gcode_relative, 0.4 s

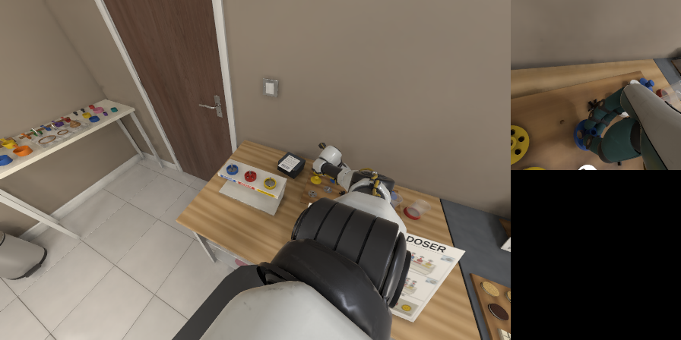R 109 -799 55, 0 0 -100, -60 -80 0, 5, tips 16 36 124, 24 56 126, 6 57 126, -10 40 61, -21 40 55. Base. Head -49 47. Camera 41 -68 757, 45 -51 -73, -75 -66 0

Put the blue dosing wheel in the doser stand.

G91 G1 X73.6 Y20.4 Z43.8 A-0.1 B0.0 C5.8 S0.0
M100 (thumb) -1.0 1.1 -0.1
M100 (ring) 0.1 1.0 -2.4
M100 (little) -0.8 0.8 -2.6
